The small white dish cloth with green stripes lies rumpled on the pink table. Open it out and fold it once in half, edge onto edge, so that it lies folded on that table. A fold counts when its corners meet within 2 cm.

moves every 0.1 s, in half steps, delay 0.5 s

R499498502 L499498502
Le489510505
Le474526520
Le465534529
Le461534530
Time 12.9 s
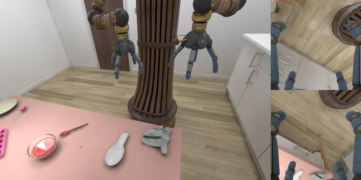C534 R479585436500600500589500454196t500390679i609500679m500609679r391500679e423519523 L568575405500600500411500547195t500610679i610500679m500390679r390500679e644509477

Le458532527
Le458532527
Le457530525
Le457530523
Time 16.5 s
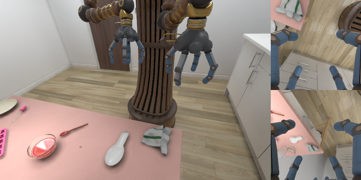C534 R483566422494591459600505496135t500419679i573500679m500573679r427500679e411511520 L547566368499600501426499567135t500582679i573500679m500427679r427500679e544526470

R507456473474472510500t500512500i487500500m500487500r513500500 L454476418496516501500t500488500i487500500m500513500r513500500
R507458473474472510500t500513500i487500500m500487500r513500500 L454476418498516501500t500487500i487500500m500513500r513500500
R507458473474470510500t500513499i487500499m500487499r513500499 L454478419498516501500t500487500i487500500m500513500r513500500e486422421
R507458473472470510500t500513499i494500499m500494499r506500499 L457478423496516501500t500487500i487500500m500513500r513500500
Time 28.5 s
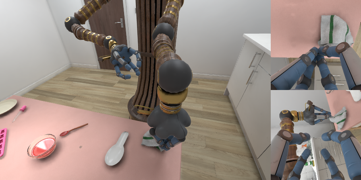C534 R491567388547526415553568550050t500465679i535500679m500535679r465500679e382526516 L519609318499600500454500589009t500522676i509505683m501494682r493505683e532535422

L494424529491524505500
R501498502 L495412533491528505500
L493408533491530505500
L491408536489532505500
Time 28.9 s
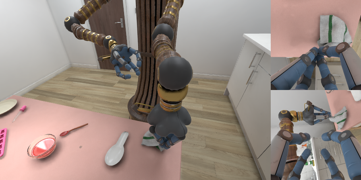C534 R491566388547526416553568551050t500465679i535500679m500535679r465500679e382526515 L519606319499600499457501590009t500522676i509505683m501494682r493505683e532536423

L492410538489534505500
L492418538488538503500
L492428538488542501500
L493438535487544499500
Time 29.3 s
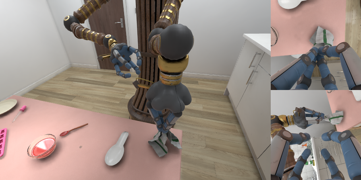C534 R492565388548526416553568551050t500465679i535500679m500535679r465500679e382524514 L517589324494600492474507596009t500522676i509506683m501494682r493505683e527542431

L492440531487546498500e487500512
L494446531485546498500e452484520
L492448531485544500500e429472527
L492456531487540499500e430468524
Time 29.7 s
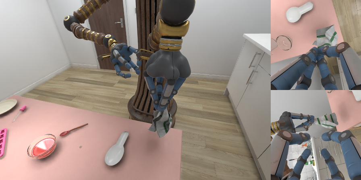C534 R492565388548526416553568551050t500465679i535500679m500535679r465500679e382524514 L515571332488598484500516599009t500522676i509506683m501494682r492505683e526547437

L493460527489536497500e440466521
L496470522491528496500e454470515
L498478515493520498500e467476509
L500488508498512499500e482484501
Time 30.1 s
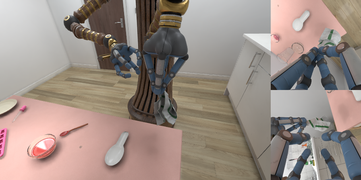C534 R492565388548526416553568551050t500465679i535500679m500535679r465500679e382524514 L513559338482596478533527590009t500522676i509506683m501494682r492505683e523548441

hold
hold
hold
hold
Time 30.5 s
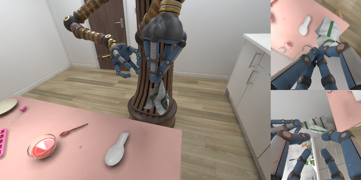C534 R491565388548526416553568551050t500465679i535500679m500535679r465500679e382524514 L512551344477594474554534577009t500522676i509506683m501494682r492505683e510542447

L502498501
hold
L502498501
hold
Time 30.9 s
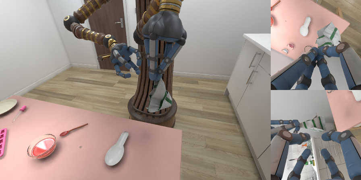C534 R491565388548526416553568551050t500465679i535500679m500535679r465500679e382524514 L511550344477594475557534575009t500522676i509506683m501494682r492505683e508540447

L502498501
hold
hold
hold
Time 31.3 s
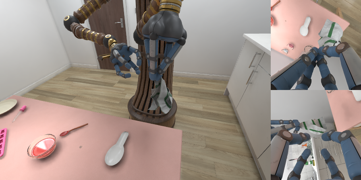C534 R491565388548526416553568551050t500465679i535500679m500535679r465500679e382524514 L511550344477594475557534575009t500522676i509506683m501494682r492505683e508540447

hold
hold
hold
hold
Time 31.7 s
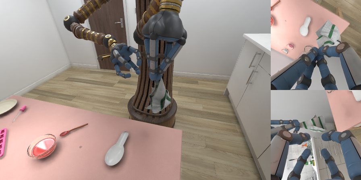C534 R491565388548526416553568551050t500465679i535500679m500535679r465500679e382524514 L512550344477594475557534575009t500522676i509506683m501494682r492505683e508540447

hold
hold
hold
hold
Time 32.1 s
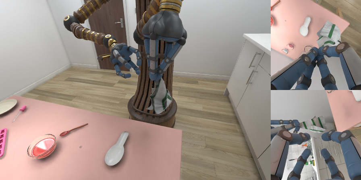C534 R491565388548526416553568551050t500465679i535500679m500535679r465500679e382524514 L512550344477594475557534575009t500522676i509506683m501494682r492505683e508540447

hold
hold
hold
hold
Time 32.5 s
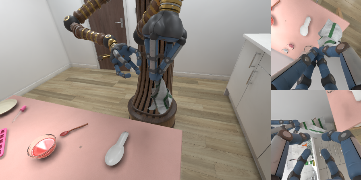C534 R491565388548526416553568551050t500465679i535500679m500535679r465500679e382524514 L512550344477594475557534575009t500522676i509506683m501494682r492505683e508540447

hold
hold
hold
hold
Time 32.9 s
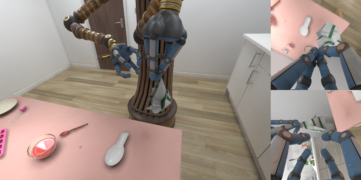C534 R491565388548526416553568551050t500465679i535500679m500535679r465500679e382524514 L512550344477594475557534575009t500522676i509506683m501494682r492505683e508540447

hold
hold
hold
hold
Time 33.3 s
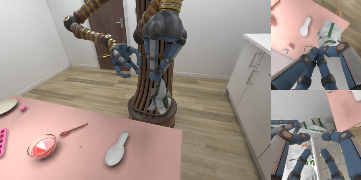C534 R491565388548526416553568551050t500465679i535500679m500535679r465500679e382524514 L512550344477594475557534575009t500522676i509506683m501494682r492505683e508540447

hold
hold
hold
hold
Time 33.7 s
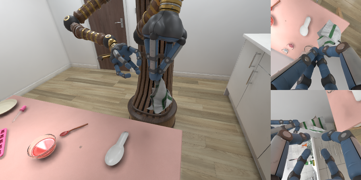C534 R491565388548526416553568551050t500465679i535500679m500535679r465500679e382524514 L512550344477594475557534575009t500522676i509506683m501494682r492505683e508540447

hold
hold
hold
hold
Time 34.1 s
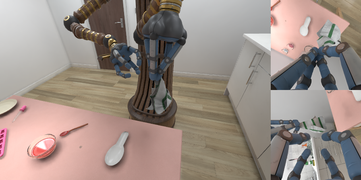C534 R491565388548526416553568551050t500465679i535500679m500535679r465500679e382524514 L512550344477594475557534575009t500522676i509506683m501494682r492505683e508540447

hold
hold
hold
hold
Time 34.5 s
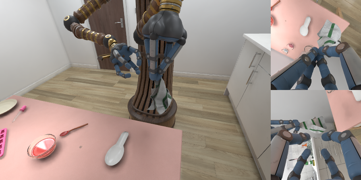C534 R491565388548526416553568551050t500465679i535500679m500535679r465500679e382524514 L512550344477594475557534575009t500522676i509506683m501494682r492505683e508540447

hold
hold
hold
hold
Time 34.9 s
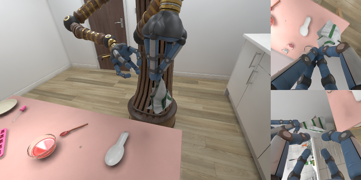C534 R491565388548526416553568551050t500465679i535500679m500535679r465500679e382524514 L512550344477594475557534575009t500522676i509506683m501494682r492505683e508540447

hold
hold
hold
hold
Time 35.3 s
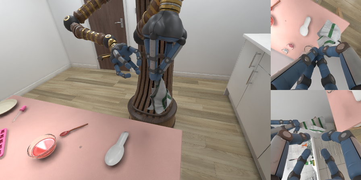C534 R491565388548526416553568551050t500465679i535500679m500535679r465500679e382524514 L512550344477594475557534575009t500522676i509506683m501494682r492505683e508540447

hold
hold
hold
hold
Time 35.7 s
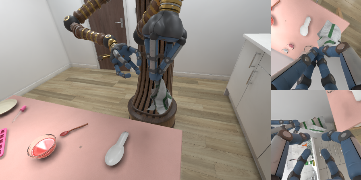C534 R491565388548526416553568551050t500465679i535500679m500535679r465500679e382524514 L512550344477594475557534575009t500522676i509506683m501494682r492505683e508540447

hold
hold
hold
hold
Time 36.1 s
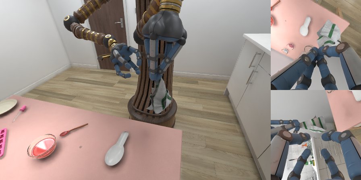C534 R491565388548526416553568551050t500465679i535500679m500535679r465500679e382524514 L512550344477594475557534575009t500522676i509506683m501494682r492505683e508540447

hold
hold
hold
hold
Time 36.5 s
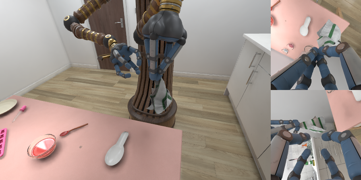C534 R491565388548526416553568551050t500465679i535500679m500535679r465500679e382524514 L512550344477594475557534575009t500522676i509506683m501494682r492505683e508540447

R507500494499500498500t500503500i497500500m500497500r503500500 L502498501500510500500e491488496
R513502486499500496500t500503499i495500498m500495498r505500498 L502498501500520500500e479474493
R517504479500500494500t500513494i481500491m500481491r519500491 L502498501500528500500e473462491
R518506474502500491500t500501500i499500500m500499500r501500500 L502498499500534500500e467450487
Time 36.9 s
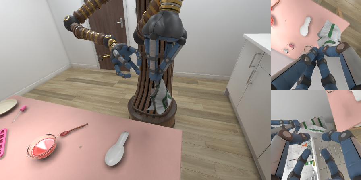C534 R491565388548526416553568551050t500465679i535500679m500535679r465500679e382524514 L512550344477594475557534575009t500522676i509506683m501494682r492505683e508540447

R522506469501500489500t500510496i487500494m500486494r514500494 L502498499500540500500e465440481
R527506465499500490500t500495504i507500505m500507505r493500505 L502498501500544500500e467436478
R531506462499500490500t500504499i493500498m500493498r507500498 L502498501499546498500e473436477
R532508458501500487500t500495503i508500505m500509505r492500505 L504498499499546498500e480438474
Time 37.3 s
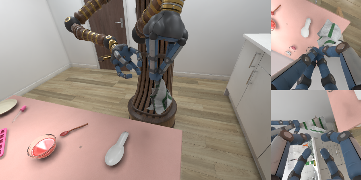C534 R493565385548525416554567551043t500468678i531500678m500531678r469500678e383526513 L512550344474594477564534569009t500522676i509506683m501494682r492505683e506538447

R531508456501500487500 L504498499499544498500e485440471
R532508458501500487500i507500503m500507503r493500503 L502496501500544500500e490444472
R532508458499500484500 L501496502500542500500e495450474
R530508458501502483500t500499500 L502496499499536498500e499456475
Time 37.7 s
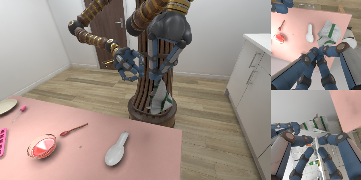C534 R498567378550521416559562551030t500474677i524500676m500523676r477500676e389532510 L511550344468594486582535546009t500522676i509506683m501494682r492505683e498526444

R527508463501502489500 L502498501499528498500e501468481
R526504466 L502498501499522498500e502478485
R521502471 L501498502500512500500
R518502476
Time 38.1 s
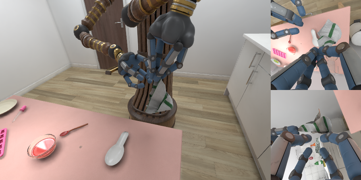C534 R505569368553517417565556552039t500471679i529500679m500529679r471500679e399539505 L511550344465594497592535515009t500522676i509506683m501494682r492505683e495513438

R513502482
R513502486
hold
hold
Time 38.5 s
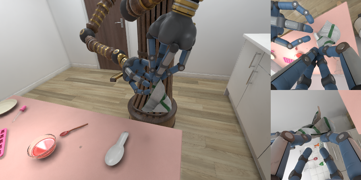C534 R511570359553514417568551552040t500470679i530500679m500529679r471500679e409545500 L512550344466594504594534497009t500522676i509506683m501494682r492505683e494506435

hold
hold
R501498502
hold
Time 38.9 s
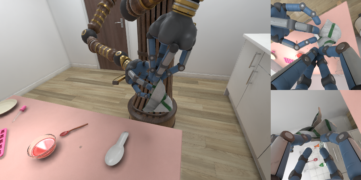C534 R513571355553514416568551552040t500470679i530500679m500529679r471500679e414546497 L512550344466594504594535496009t500522676i509506683m501494682r492505683e494505434

hold
L499498504
hold
hold
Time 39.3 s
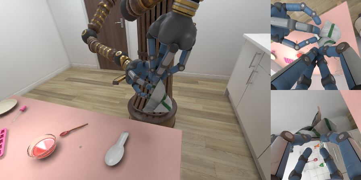C534 R513571355553514416569551552040t500470679i530500679m500529679r471500679e414546496 L512550344466594504594534496009t500522676i509506683m501494682r492505683e494505434

hold
hold
hold
hold
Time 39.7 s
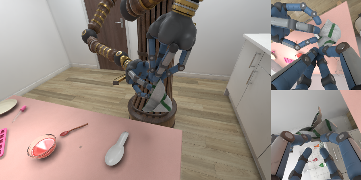C534 R513571355553514416569551552040t500470679i530500679m500529679r471500679e414546496 L512550344466594504594534496009t500522676i509506683m501494682r492505683e494505434

hold
hold
hold
R506500492t500504500i496500500m500496500r504500500
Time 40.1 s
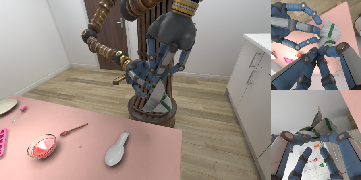C534 R513571355553514416569551552040t500470679i530500679m500529679r471500679e414546496 L512550344466594504594534496009t500522676i509506683m501494682r492505683e494505435

R510502483t500505500i495500500m500495500r506500500
R512502478t500505500i494500500m500494500
R512502478t500505500i494500500m500494500r506500500
R511502480t500505500i494500500m500494500r506500500
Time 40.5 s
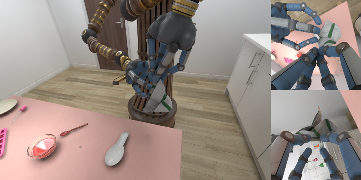C534 R513571355553514416569551552040t500470679i530500679m500529679r471500679e414546496 L512550344466594504594534496009t500522676i509506683m501494682r492505683e494505435

R510502483t500505500i494500499m500494499r506500499
R507500490t500505500i494500499m500494499r506500499
Rt500505500i494500500m500494500r506500500
Rt500505500r505500500
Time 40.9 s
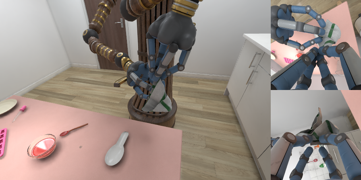C534 R515572350553514416568551552030t500475679i525500679m500525679r476500679e417546494 L512550344466594504594534496009t500522676i509506683m501494682r492505683e494505435

Rt500505500i495500500m500495500r505500500
Rt500505500i494500500m500494500r506500500
Rt500505500i494500500m500494500r506500500
Rt500506499i493500499m500493499r507500499
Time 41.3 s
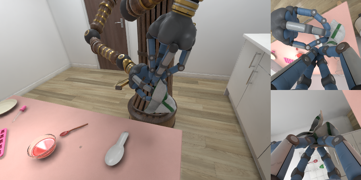C534 R517573347553514416569551552016t500482679i518500679m500518679r483500679e421546491 L512550344466594504594534496009t500522676i509506683m501494682r492505683e494505435

Rt500507499i490501500m501490500r510499500
Rt500508498i490501499m501490499
Rt500510498i489501497m501489497r505499496
Rt500511498i490501496r509499495
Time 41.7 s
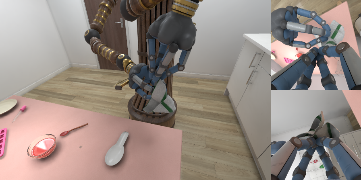C534 R517573347553514416569551552007t500487680i513499680m500513680r487501680e421546491 L512550344466594504594534496009t500522676i509506683m501494682r492505683e494505435

Rt500511494i482501492m501482492r519499492
Rt500515490i474501487m501474487r528498488
Rt500518488i469501484m501470484r532498484
hold
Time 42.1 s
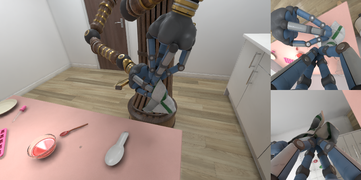C534 R517573347553514416569551552005t500488682i512499684m499512684r488501685e421546491 L512550344466594504594535496009t500522676i509506683m501494682r492505683e494505435

Rt500519489
hold
hold
hold
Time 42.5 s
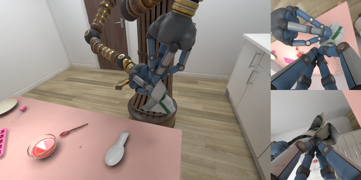C534 R517573347553514416569551552001t500490682i511499684m499510684r488501685e421546491 L512550344466594504594535496009t500522676i509506683m501494682r492505683e494505435

R496496507499498502500 L502498499500492500500e496480495
R491494513495498505500 L505498495502482501500e490456493
R485490519494496508500 L506498492505472503500e487438489
R484490525493496510500 L509498489507466504500e488428487
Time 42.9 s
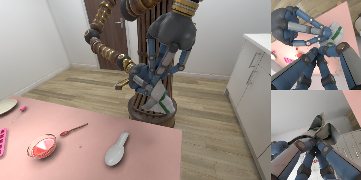C534 R517573347553514416569551552000t500490682i511498684m499510683r488500684e421546491 L512550344466594504594535496009t500522676i509506683m501494682r492505683e494505435

R480488526491496511500 L511496487509460504500e490418486
R482488526491494511500 L511496487509458504500e494422487
R482486526491494513500 L511496487509458504500e501452489
R482486526491496513500 L511498488509456502500e502476493
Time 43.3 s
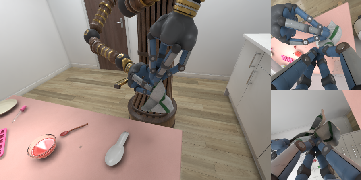C534 R516572348554514417567554552000t500490682i511498684m499510683r489500684e420545491 L512550343464593503593536506009t500522676i509506683m501494682r492505683e492501434

R482486526493496510500 L513500488509456502500e503486495
R482484524493494510500 L511500488507456504500e503488495
R484482523491494513500 L512500490507458504500e503490495
R484482523493496512500 L512500490507458504500e503490495
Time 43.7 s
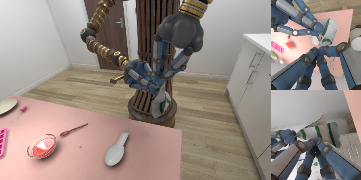C534 R512570354555513418560563550000t500490682i511498684m499510683r489501684e413544495 L514550339460592498586538535009t500522676i509506683m501494682r492505683e490484432

R484480523493496510500 L514500490507456504500
R484480523493496510500 L514500490509456504500
R486480523493494510500 L512502490510458505500
R483476521493494510500 L514500490507458504500
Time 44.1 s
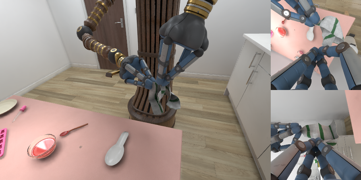C534 R508567359557513419552571548000t500490682i511498684m499510683r489501684e407540498 L516551336460591491568536564009t500522676i509506683m501494682r492505683e490479431

R484470525491494511500 L514502492507460504500
R479466529489496513500 L511500495507464504500
R481468528491496513500 L510500497505472503500
R484472523493494510500 L506500500502480501500
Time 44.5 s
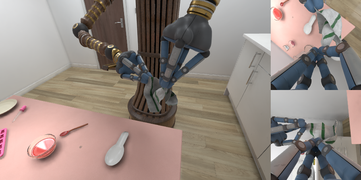C534 R504563364558514419545577545000t500490682i511498684m499510684r489501684e400536500 L519551333461591484542533585009t500522676i509506683m501494682r492505683e490477431

R494484514496496507500 L504500501
L502498501500496500500
hold
hold
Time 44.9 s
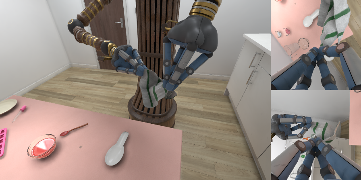C534 R500557369559513420536584541000t500490682i511498684m500510684r489501684e392529502 L522552330463590479515528595009t500522676i509506683m501494682r492505683e489475431

L502498501
R501498502
hold
Lt500500499i482496491m499514493r516496492
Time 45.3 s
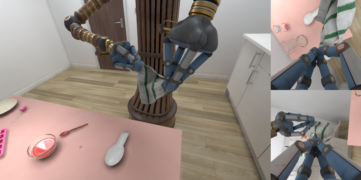C534 R498554371560514421531586539000t500490682i511498684m500510684r489501684e388524503 L522552330464591477508528596009t500522676i509506683m501494682r492505683e489475432

Lt500505501i499496497m499498498r499496498
Lt500510503i518496498m499479499r480496498
Lt500511503i519496495m499478496r480496495
Li526496497m500478497r476496497
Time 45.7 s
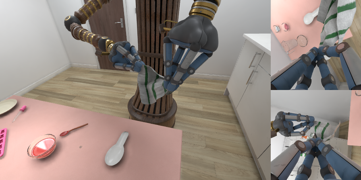C534 R498554371560514421531586539000t500490682i511498684m500510684r489501684e388524503 L522552330464591477508528596009t500522676i509506683m501494682r492505683e489475432

Li517498499m500484499r483498499
Lr491499500
Li503499500
Lr499500500
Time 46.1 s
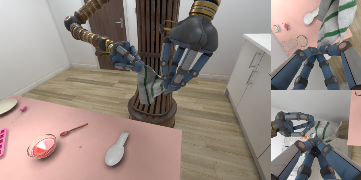C534 R498554371560514421531586539000t500490682i511498684m500510684r489501684e388524503 L522552330464591477508528596024t500529678i514503681m500486681r486503681e489475432

hold
R498496501502502499500 L509492502498502501500
R492492494508504498500 L520480503492506500500
R486488487516508498500 L533468505484512501500
